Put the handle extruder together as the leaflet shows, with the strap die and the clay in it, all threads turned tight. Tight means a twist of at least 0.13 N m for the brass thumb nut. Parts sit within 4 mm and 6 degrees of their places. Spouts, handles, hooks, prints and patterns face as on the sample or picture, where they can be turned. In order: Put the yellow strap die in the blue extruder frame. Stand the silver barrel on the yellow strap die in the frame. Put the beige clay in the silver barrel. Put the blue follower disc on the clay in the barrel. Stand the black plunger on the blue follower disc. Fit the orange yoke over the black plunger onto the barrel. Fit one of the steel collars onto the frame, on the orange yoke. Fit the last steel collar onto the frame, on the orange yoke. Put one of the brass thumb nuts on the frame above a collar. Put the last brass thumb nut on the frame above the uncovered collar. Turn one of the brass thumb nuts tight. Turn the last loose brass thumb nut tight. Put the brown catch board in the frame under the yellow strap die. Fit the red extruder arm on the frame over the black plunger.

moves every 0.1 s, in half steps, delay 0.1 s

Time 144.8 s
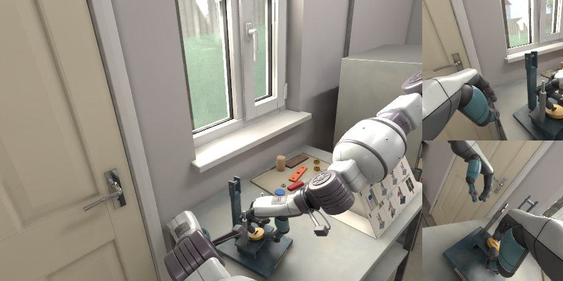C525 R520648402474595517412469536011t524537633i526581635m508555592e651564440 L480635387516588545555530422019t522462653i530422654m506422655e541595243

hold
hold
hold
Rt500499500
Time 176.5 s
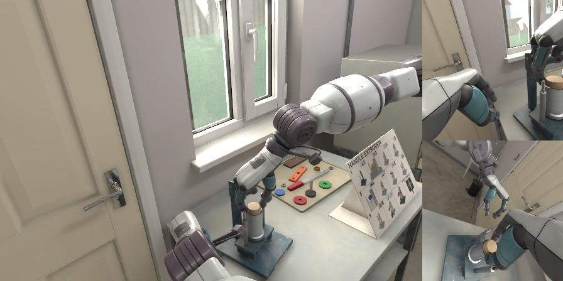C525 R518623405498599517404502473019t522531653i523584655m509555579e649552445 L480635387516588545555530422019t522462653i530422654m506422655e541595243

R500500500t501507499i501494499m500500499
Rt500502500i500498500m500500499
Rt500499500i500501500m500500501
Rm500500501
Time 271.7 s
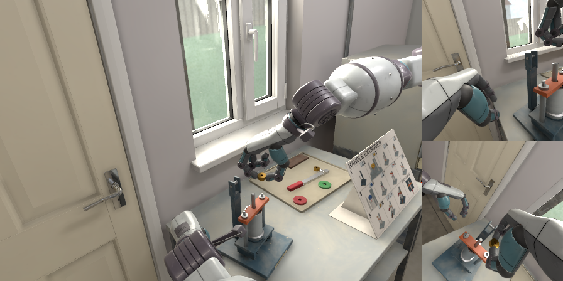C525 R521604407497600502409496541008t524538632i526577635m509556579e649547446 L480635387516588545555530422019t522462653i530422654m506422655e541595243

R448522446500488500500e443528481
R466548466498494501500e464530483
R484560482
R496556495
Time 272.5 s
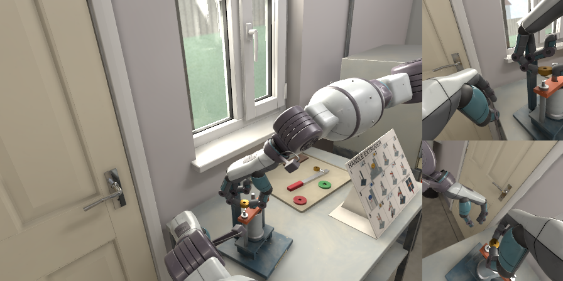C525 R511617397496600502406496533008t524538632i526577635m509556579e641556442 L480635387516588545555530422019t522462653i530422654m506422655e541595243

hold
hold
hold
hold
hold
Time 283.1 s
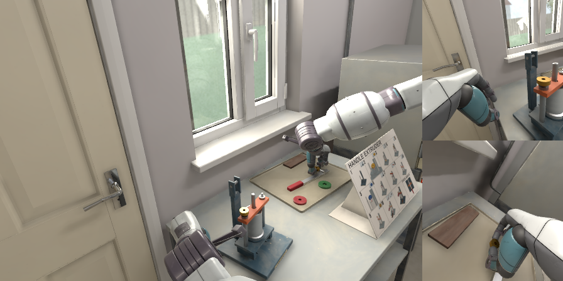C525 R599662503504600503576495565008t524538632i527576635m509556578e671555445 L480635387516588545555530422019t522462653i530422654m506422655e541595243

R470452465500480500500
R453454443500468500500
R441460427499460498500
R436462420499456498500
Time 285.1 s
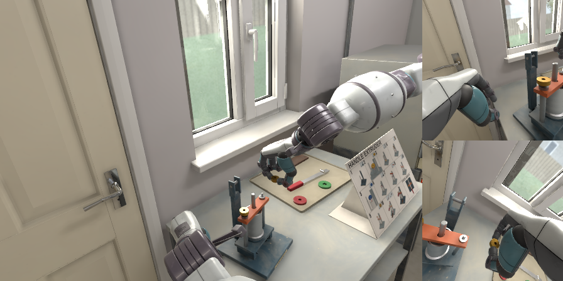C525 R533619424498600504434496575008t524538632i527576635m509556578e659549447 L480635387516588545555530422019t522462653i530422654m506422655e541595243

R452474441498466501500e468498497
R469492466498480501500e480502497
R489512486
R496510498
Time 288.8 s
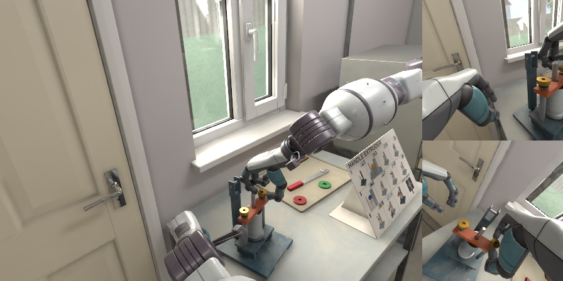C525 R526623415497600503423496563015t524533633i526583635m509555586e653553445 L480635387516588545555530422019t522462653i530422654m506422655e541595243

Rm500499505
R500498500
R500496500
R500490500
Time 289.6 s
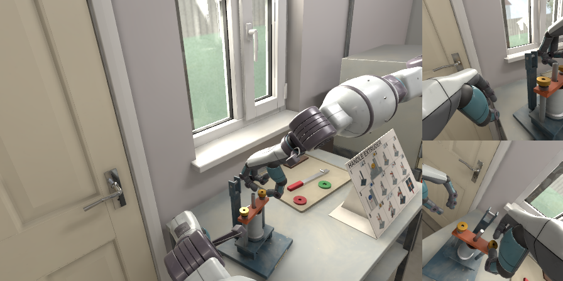C525 R526617415497600503423496563014t524534633i526583635m509554592e653551446 L480635387516588545555530422019t522462653i530422654m506422655e541595243

R500468500e498484504
R500482500e498488504
hold
hold
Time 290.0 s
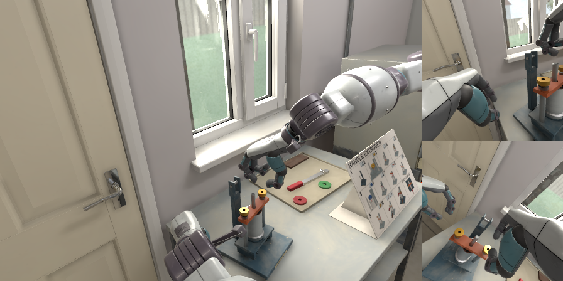C525 R526613415497600503423496563014t524534633i526583635m509554592e653549446 L480635387517588545555530422019t522462653i530422654m506422655e541595243

hold
Ri500500501
Rt501497504i499505507m499500505
R500500500t501484515i500520517m498502525
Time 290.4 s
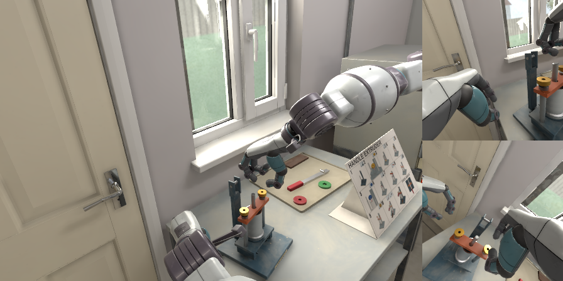C525 R526612415497600503423496563015t524533634i526584637m509554593e653549446 L480635387516588545555530422019t522462653i530422654m506422655e541595243

Rt500470520i501536518m498527551
Rt499464514i504538509m501567553
Rt498469504i506521502m502564534
Rt497482498i507510499m502546510
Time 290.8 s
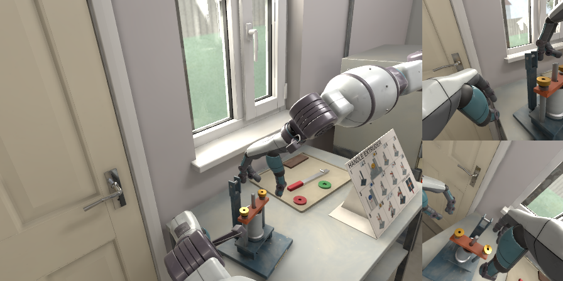C525 R526612415497600503423496563102t524495654i529626654m508610654e653549446 L480635387516588545555530422019t522462653i530422654m506422655e541595243

Rt498491498i505504499m501521500
hold
Ri501501500
hold
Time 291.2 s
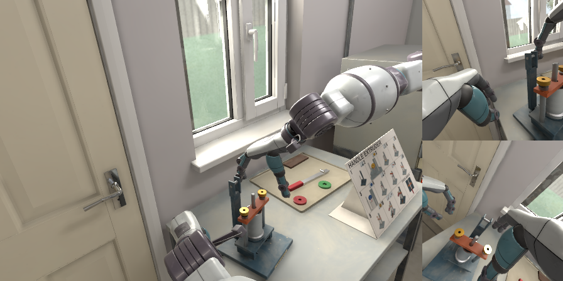C525 R526612415497600503423496563119t521486652i534630653m509630654e653549446 L480635387516588545555530422019t522462653i530422654m506422655e541595243

hold
hold
R500496500500504500500t500506501i500498500m500497500
R500494500500510500500t500510501i500495501m500494500
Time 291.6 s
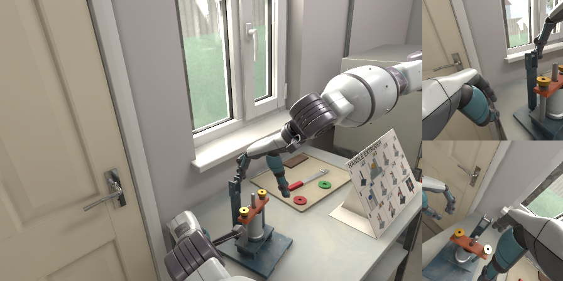C525 R526612415497600503424496565118t522490653i534628654m509629654e653549446 L480635387516588545555530422019t522462653i530422654m506422655e541595243

R500492497500522500500t500512501i500492500m500491500
R499494496499534498500t500511500i500491500m500490500
R499494496499538498500t500511500i500490500m500489500
R499496498500538497500t500511500i500490500m500489500
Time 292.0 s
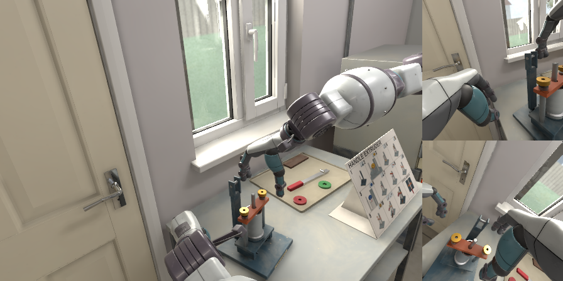C525 R526611414498600502439497579094t522503653i534617654m509618654e647552445 L480635387516588545555530422019t522462653i530422654m506422655e541595243

R502504499500526497500t500511500i500490500m500489500
R500510497t500511500i500490500m500489500
R500510500t500511500i500489500m500489500e494498499
R500506500500502500500t500510500i500489500m500489500
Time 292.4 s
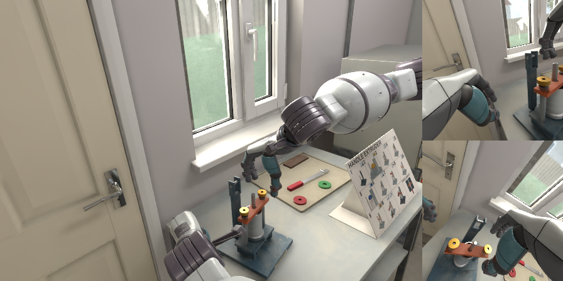C525 R526612414499600502448498586067t522516653i534604654m509604654e644554443 L480635387516588545555530422019t522462653i530422654m506422655e541595243

Rt500509500i500489500m500489500
Rt500508500i500489500m500489500
Rt500508500i500489500m500489500
Rt500508500i500489500m500489500
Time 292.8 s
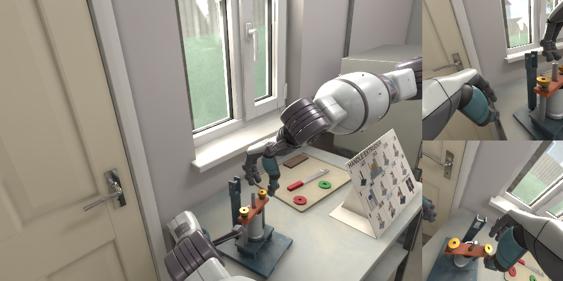C525 R526612414499600502449498586040t522528653i534588655m509588654e643554443 L480635387516588545555530422019t522462653i530422654m506422655e541595243

Rt500499500i500499500m500499500
Rt500504499i500498499m500498499
Rt499500500i500498500m500498500
Rt500504500i500496500m500496500
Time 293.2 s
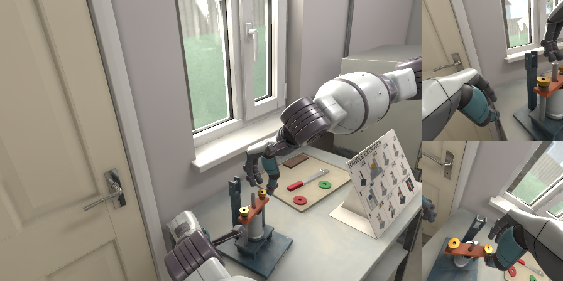C525 R526612414499600502449498586033t521531653i534584654m509584654e643554443 L480635387516588545555530422019t522462653i530422654m506422655e541595243

Rt500503501
Rt500503500
Rt500508498i500497499m500496499
Rt500501499i500501500m500501500
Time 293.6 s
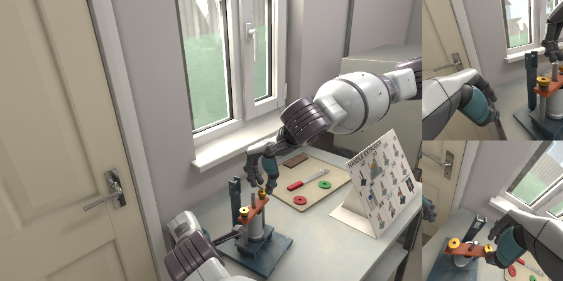C525 R526612414499600502449498586027t522535653i534582654m509581654e643554443 L480635387516588545555530422019t522462653i530422654m506422655e541595243

Rt500504499i500499500m500499500
Rt500497501i500501501m500502501
Rt500499500m500499500
Rt500497501m500501500
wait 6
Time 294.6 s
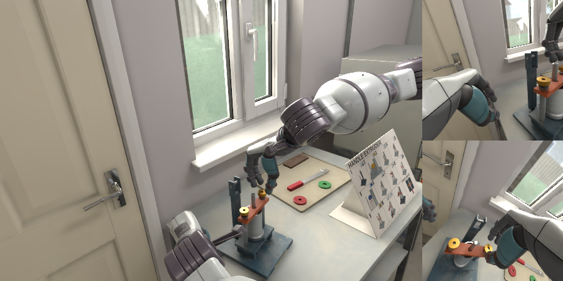C525 R526612414499600502449498586028t521534653i534582655m509582654e643554443 L480635387516588545555530422019t522462653i530422654m506422655e541595243

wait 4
R500506500
R498512501
R497522500
R497528500502500499500t500502500i500498500m500499500
R500526500t500503500
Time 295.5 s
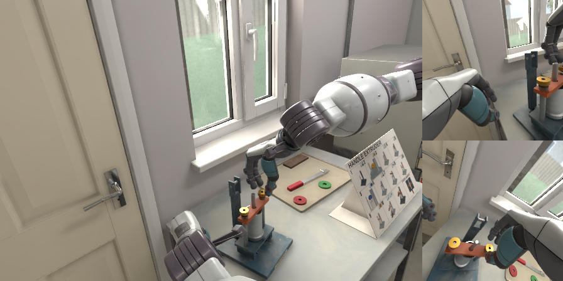C525 R525616414499600503449497586028t521534653i534582655m509582654e643555442 L480635387516588545555530422019t522462653i530422654m506422655e541595243

R501516502t500507498i500496499m500497499
R509508508t500501500i500499500m500501500
R515504516t500499500m500499500
R510502525m500500501
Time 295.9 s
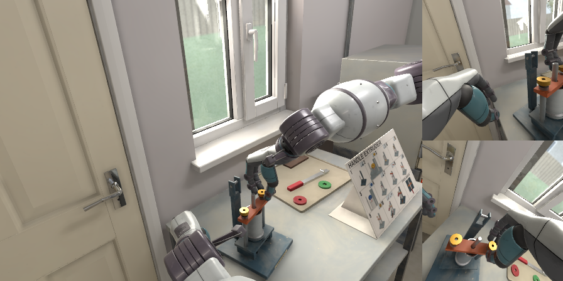C525 R527619416500600503449497586024t522536653i534580655m509581654e645556443 L480635387516588545555530422019t522462653i530422654m506422655e541595243

R500502526
R495502509
R494500492
R489500483t500505500
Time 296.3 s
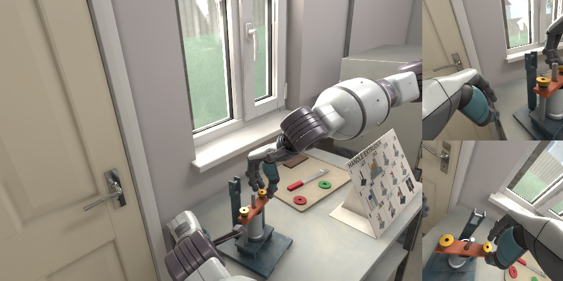C525 R527619418500600503449497586028t520532653i534580655m509581655e645556443 L480635387516588545555530422019t522462653i530422654m506422655e541595243

R484502482t501505500e481502495
R479502486t503505500
R475500491
R474500500t504507499
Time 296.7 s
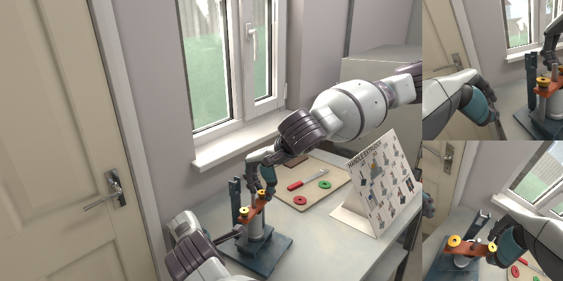C525 R523619415500600503449497586027t520533654i534580655m509581655e641557441 L480635387516588545555530422019t522462653i530422654m506422655e541595243

R478500504t503507499
R497502490t502508498
R517502477
R529500482t499504499
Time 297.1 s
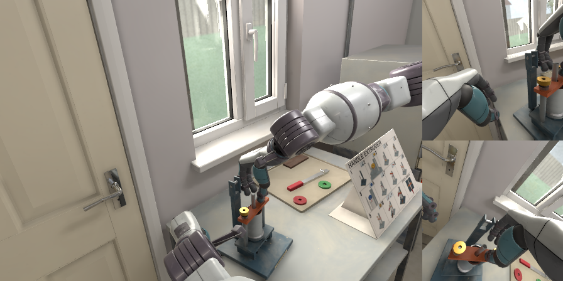C525 R522619412500600503449497586020t524540653i534580655m509581655e640558441 L480635387517588545555530422019t522462653i530422654m506422655e541595243

R533498500t498498500
R530500512t498496501m500497499
R524500522m500496499
R507500532
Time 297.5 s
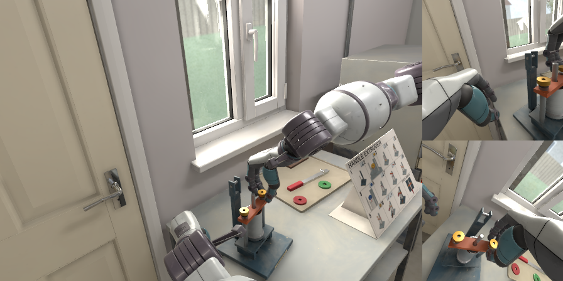C525 R528619414499600503449497586024t522538653i534583655m509581655e646556443 L480635387516588545555530422019t522462653i530422654m506422655e541595243

R491500535i499497499m500499500e505488506
R487498515t500499500m500501500
R491500492m500501500
R488502481
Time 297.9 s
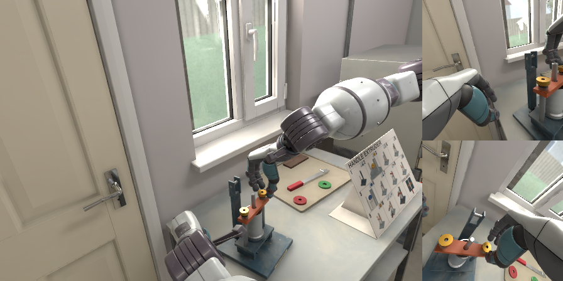C525 R527619418500600503449497586026t519534654i533580654m509580655e645555443 L480635387516588545555530422019t522462653i530422654m506422655e541595243

R484500482t502502499i500501500
R479500486t503503499
R475500491
R474500500t504506499
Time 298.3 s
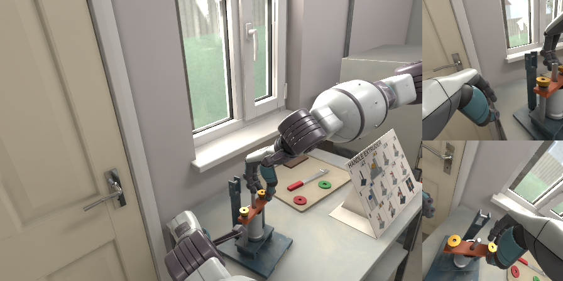C525 R524619415500600503449497586028t520532653i533580654m509580655e641557441 L480635387516588545555530422019t522462653i530422654m506422655e541595243

R478500501t503506499
R497500490t501507499
R517502477t500506499
R529502482t499502500
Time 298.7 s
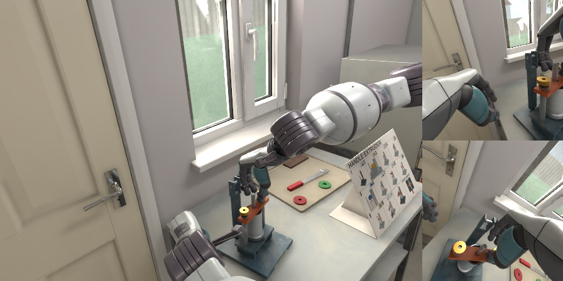C525 R522619413500600503449497586022t523538653i533581654m509581655e640558441 L480635387517588545555530422019t522462653i530422654m506422655e541595243

R532500498t499498501e526488510
R530500512t499497501m500497499
R524500522t499498500
R507500532t499499500
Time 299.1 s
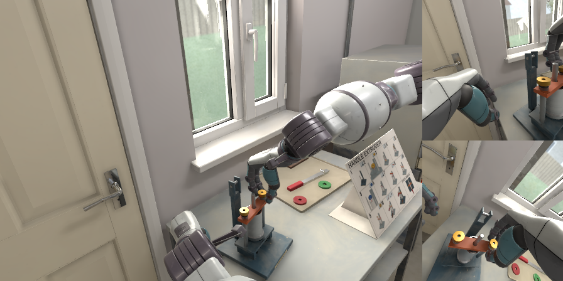C525 R528619414499600503449497586025t522536653i534583655m509581654e645556443 L480635387517588545555530422019t522462653i530422654m506422655e541595243

R491500535i500496500
R488500517i500498500
R491500492
R488500481i500501500
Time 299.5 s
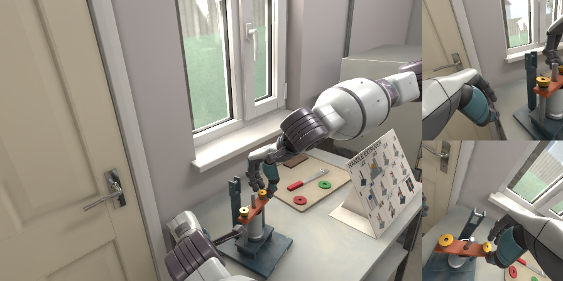C525 R527619418500600503449497586026t519534653i534580655m509580654e646555443 L480635387516588545555530422019t522462653i530422654m506422655e541595243

R483502481t503502500i500501500
R479502486t503503500
R475500491t504504499
R474500500t504505499
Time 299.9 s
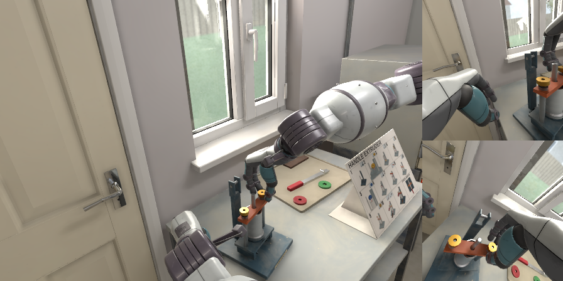C525 R523619415500600503449498586028t520532654i534580655m509580654e641557441 L480635387516588545555530422019t522462653i530422654m506422655e541595243

R480500503t503506499
R495500491t501507499e493498500
R516500478e505496504
R529500482t499502499
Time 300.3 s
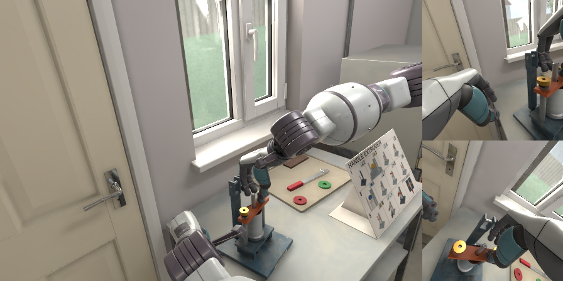C525 R521620413500600503449497586023t523537653i534580655m509580654e640557441 L480635387517588545555530422019t522462653i530422654m506422655e541595243

R533500497t498498500
R531502511
R524502522
R507500532
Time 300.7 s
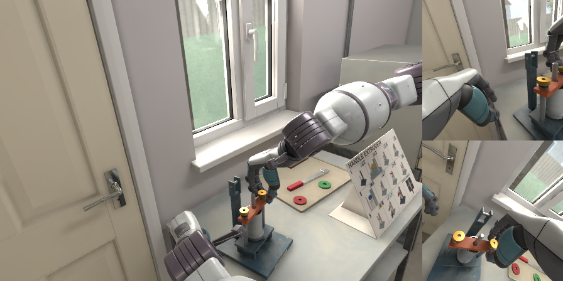C525 R528619415499600503449497586025t522536653i534583655m509581654e645556443 L480635387517588545555530422019t522462653i530422654m506422655e541595243

R491500535i499497499
R488500517i500499500
R492500493
R496500488
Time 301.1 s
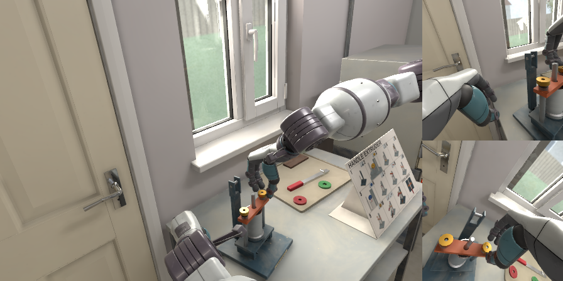C525 R527619418500600503449497586026t519534653i533580655m509580654e646556443 L480635387516588545555530422019t522462653i530422654m506422655e541595243

Rt503502500
hold
Rt504502500
R498502497
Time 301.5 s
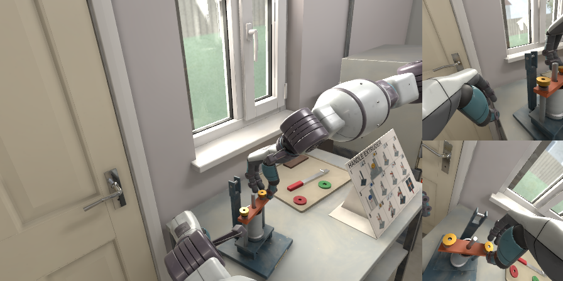C525 R527619417500600503449497586026t519534653i534580655m509580654e645556443 L480635387516588545555530422019t522462653i530422654m506422655e541595243

R491502492t504503500
R485500487t504503500
R477500487t505504500
R474502492e475502494
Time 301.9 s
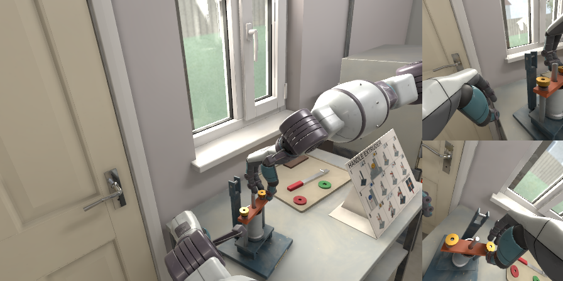C525 R525619415500600503449497586027t520533654i534580655m509580654e643557442 L480635387516588545555530422019t522462653i530422654m506422655e541595243

R474502500t504506499
R478500501t502506499
R497502490t500506499
R517502477
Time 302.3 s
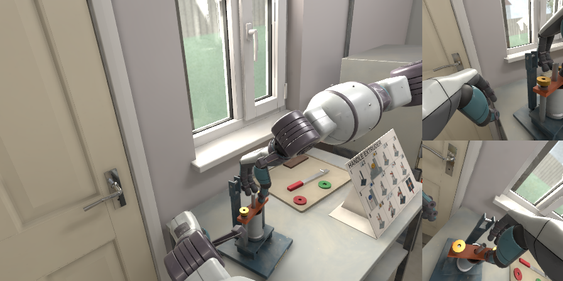C525 R521620414500600503449497586022t525538653i534580655m509580654e639557441 L480635387516588545555530422019t522462653i530422654m506422655e541595243

R531502481t498500500
R533500497t497498500
R530500512t497497500
R524502522t498497500m499496499
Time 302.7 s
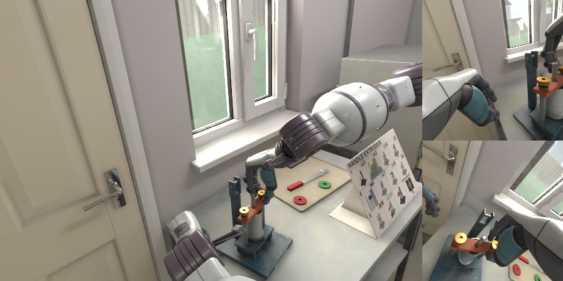C525 R526619413499600503449497586024t522538653i534582655m510583655e644557442 L480635387517588545555530422019t522462653i530422654m506422655e541595243

R510502533
R491500535i499497499
R487498515e494492502
R491500492m500501500
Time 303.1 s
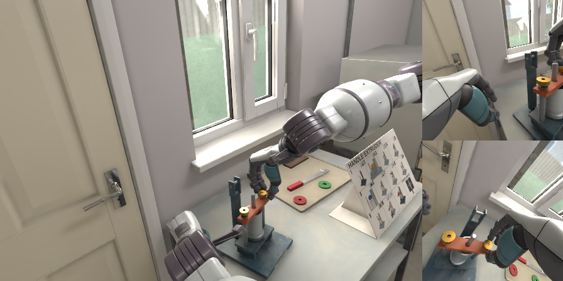C525 R527620419500600503449497586026t520534653i533580654m509580654e646555443 L480635387516588545555530422019t522462653i530422654m506422655e541595243

R488500481
R484500482t503502500
R479500486t504503500i500501500
R475500491
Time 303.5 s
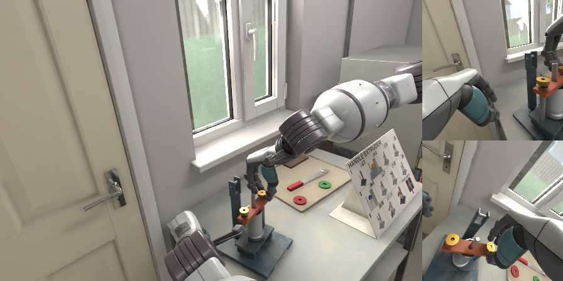C525 R524620415500600503449497586027t519533654i533580654m509581654e642557442 L480635387516588545555530422019t522462653i530422654m506422655e541595243

R474500500t504505499
R478500502t504506499
R497500490t504508499
R516502478
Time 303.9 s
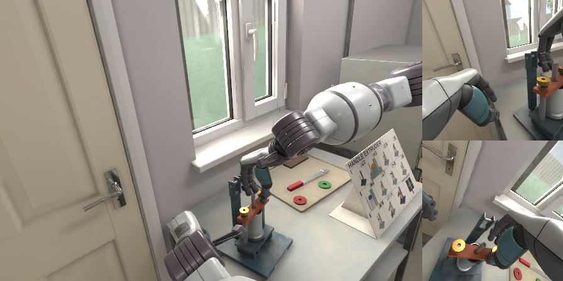C525 R521620414500600503449498586027t521533654i533581654m509581654e639558441 L480635387516588545555530422019t522462653i530422654m506422655e541595243

R526502485t503508499
R532500498t499501500
R531500511t498497500m500497499
R524500522m500496499e527484512
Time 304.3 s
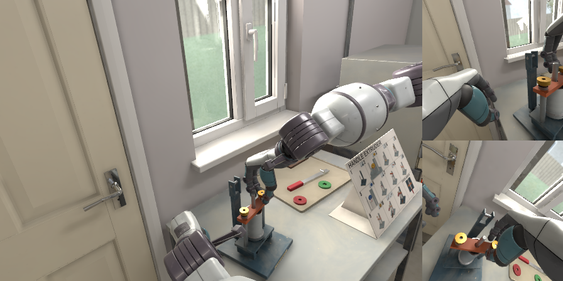C525 R527620413499600503449497586024t523538653i534583655m509582655e644557442 L480635387517588545555530422019t522462653i530422654m506422655e541595243

R508500534i500497500e517484509
R492500536t499499500m500499500e506490505
R488500517m500501500
R489502493
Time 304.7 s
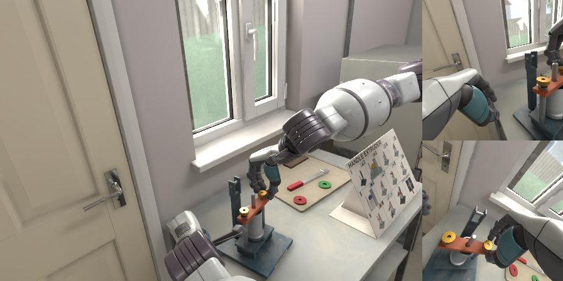C525 R527620419500600503449497586027t521533653i534580655m509580654e646555443 L480635387516588545555530422019t522462653i530422654m506422655e541595243

R488500481
R483500481t503503500
R478500484t504503500
R475500491t505504500
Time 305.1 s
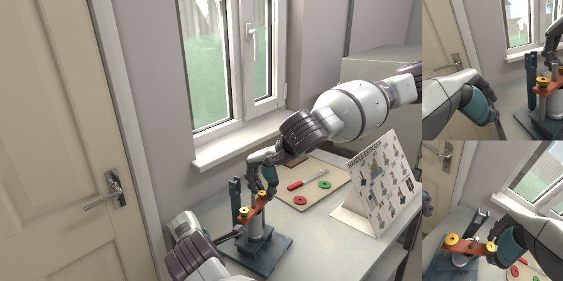C525 R525620416500600503449497586027t518533653i534580655m509581654e642557442 L480635387516588545555530422019t522462653i530422654m506422655e541595243

R474500500t506505500
R474500502t507507499
R480500503t508510499
Rt509512498
